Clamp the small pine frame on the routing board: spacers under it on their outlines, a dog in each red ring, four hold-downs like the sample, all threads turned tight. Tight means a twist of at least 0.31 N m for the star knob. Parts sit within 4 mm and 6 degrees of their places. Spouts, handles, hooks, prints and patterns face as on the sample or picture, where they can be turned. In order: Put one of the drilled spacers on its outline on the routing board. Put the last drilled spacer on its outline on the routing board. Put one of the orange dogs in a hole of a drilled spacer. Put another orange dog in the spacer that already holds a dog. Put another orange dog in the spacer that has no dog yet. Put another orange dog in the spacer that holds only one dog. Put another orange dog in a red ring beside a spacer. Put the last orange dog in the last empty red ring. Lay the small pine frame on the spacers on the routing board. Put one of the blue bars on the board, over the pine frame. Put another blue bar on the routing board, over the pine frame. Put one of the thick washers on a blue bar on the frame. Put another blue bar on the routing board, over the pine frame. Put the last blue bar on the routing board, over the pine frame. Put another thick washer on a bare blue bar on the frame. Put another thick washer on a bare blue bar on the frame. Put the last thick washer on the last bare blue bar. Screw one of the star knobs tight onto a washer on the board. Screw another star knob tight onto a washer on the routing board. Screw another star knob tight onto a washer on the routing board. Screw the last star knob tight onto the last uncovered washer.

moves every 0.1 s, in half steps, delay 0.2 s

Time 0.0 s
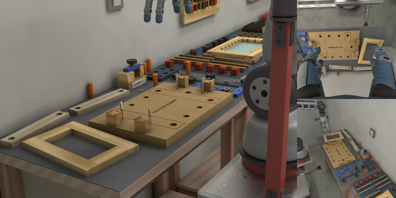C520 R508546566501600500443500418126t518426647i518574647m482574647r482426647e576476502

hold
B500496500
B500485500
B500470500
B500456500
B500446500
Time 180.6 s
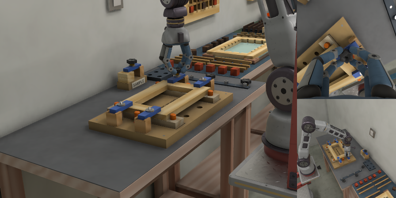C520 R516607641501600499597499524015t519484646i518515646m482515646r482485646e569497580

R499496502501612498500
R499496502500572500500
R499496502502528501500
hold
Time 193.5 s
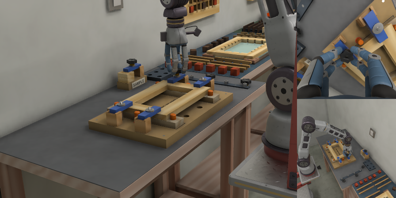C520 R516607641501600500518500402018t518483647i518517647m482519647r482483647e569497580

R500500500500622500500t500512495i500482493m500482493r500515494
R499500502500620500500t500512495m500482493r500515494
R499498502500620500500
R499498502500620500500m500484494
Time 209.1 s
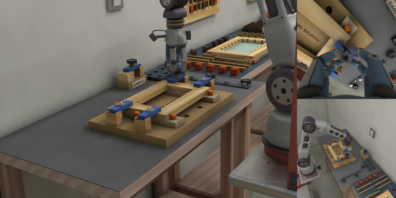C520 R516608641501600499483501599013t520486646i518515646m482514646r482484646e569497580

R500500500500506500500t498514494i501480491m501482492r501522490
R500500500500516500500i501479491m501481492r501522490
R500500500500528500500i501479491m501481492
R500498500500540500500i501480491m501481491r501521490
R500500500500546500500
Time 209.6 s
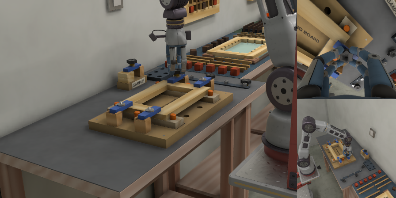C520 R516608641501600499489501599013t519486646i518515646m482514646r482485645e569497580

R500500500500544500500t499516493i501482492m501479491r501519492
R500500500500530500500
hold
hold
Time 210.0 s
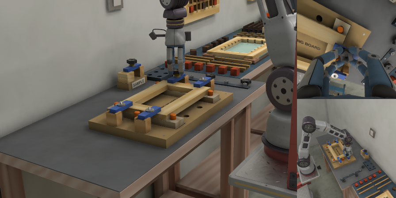C520 R516608641501600499518501598013t518485646i518514645m482516646r482486645e569497580

hold
R500498500t500508497i500491497m500488496r500510497
Rt500499500i500499500m500499500r500501500
Ri500501500m500501500r500499500
hold
Rt500500499i500501499m500500499r500499499
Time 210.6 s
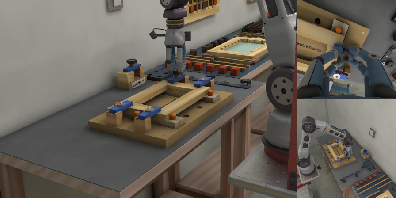C520 R516608641501600499522501598016t518483647i518515646m482517647r482485646e569497580

R499496502i500502500m500500499
R500482500t500496500i500506500m500505500r500494500
R503468504500500500500t500491500i500511500m500509500r500489500
R517462523500486500500t500491500i500512500m500508500r500488500
R534470546500468500500t500496500i500507501m500504500r500494501
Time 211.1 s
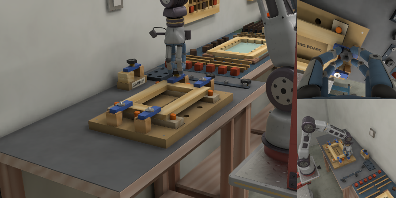C520 R516605641501600499523501597023t518480646i518519646m482520647r482481646e569497580

R546486559500450500500i500502501
R547504564500438500500i500499500
R549518565500432500500i500498500r500501500
R549520565500432500500i500499500
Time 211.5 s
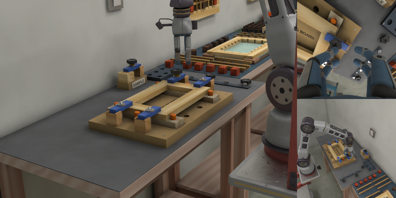C520 R523601650501600499496501600038t518473646i518528647m482526647r482473647e572496581

R549522565500432500500
R549522565502432501500
R550522563502432501500
R548522562503432499500
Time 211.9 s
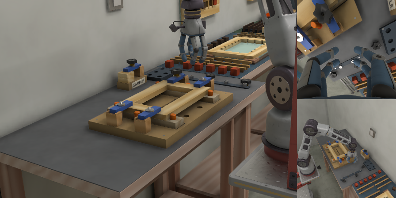C520 R533605664501600499449501586037t518474646i518526647m482526647r482473647e573499589

R547522564503432499500
R548524562500432500500
R546532561500440500500
R543542555501452498500
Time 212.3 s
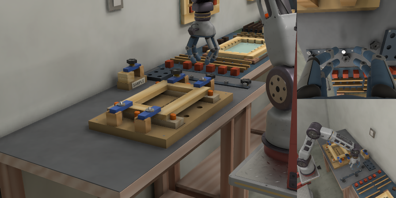C520 R542609676500600500418500557037t518474646i518526647m482526647r482473647e574502598

R527542535503472499500
R510536515502488501500
R501522503
hold
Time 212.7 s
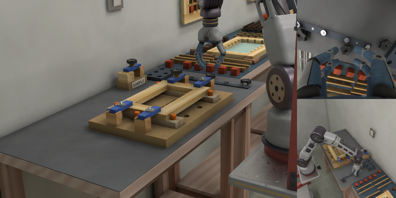C520 R551618687500600500403500525037t518474646i518526647m482526647r482473647e575508608

hold
hold
R500508500
R501516498
R501526498499500497500
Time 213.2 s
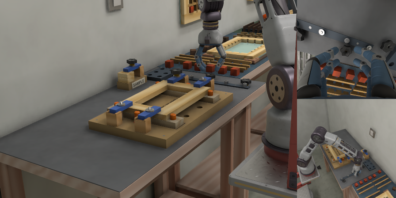C520 R551620687500600500403500524037t518474646i518526647m482526647r482473647e575508610

R500530500
R500530500
R500522500
hold
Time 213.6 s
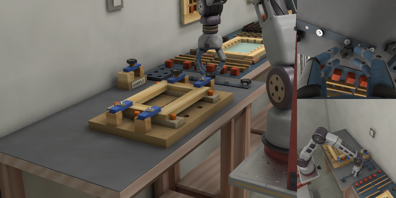C520 R551624687501600500403501524037t518474646i518526647m482526647r482473647e574510612

hold
hold
R500502500t500503500i500497500m500497500r500503500
Rt500507500i500493500m500493500r500507500
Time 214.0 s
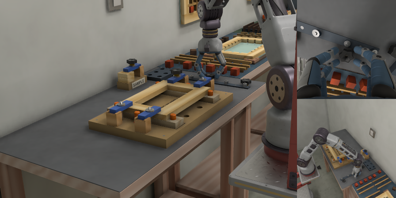C520 R551627687501600500403501524037t518474646i518526647m482526647r482473647e574511613

R500502500t500510500i500490500m500490500r500510500
Rt500510500i500489500m500489500r500511500
Rt500503499i500495499m500495499r500505499
Rt500506497i500491496m500490496r500510496
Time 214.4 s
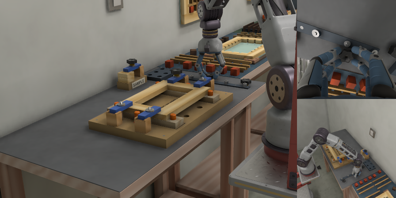C520 R551628687501600500403501524021t518482647i518519647m482519647r482481647e574511613

Rt500510495i500485493m500484492r500515493
Rm500484493
Ri500488495m500486494
R500498500i500487495
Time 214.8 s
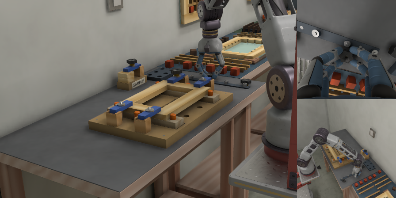C520 R551628687501600500403501524015t519484646i518515645m482516646r482483646e574511613

R500490500
R501480498
R497462489500490500500
R494450477500476500500
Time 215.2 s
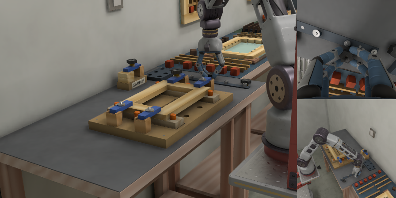C520 R551626687501600500403501524015t519484645i518515645m482516645r482483646e574511613

R491454461500458500500
R489466449498442499500
R486476445498434499500
R486480445500432500500
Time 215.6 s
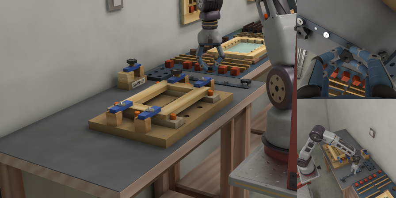C520 R550617681501600500400501503015t519484645i518515645m482516645r482483646e575506606

R488482446499432502500
R487484443499432502500
R486486445498434499500
R486486445498434499500
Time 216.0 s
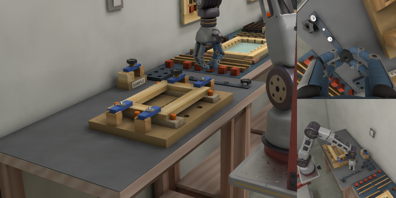C520 R547613669501600500411500455015t519484645i518515645m482516645r482483646e576501596

R486486445500432500500
R487484443500432500500
R487484443500432500500
R486486445497434501500
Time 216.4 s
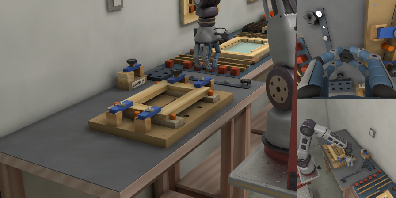C520 R544610657501600500443501418015t519484645i518515645m482516645r482483646e577497587

R486486445497434501500
R486486445500432500500
R487484443500432500500
R487486443500434500500
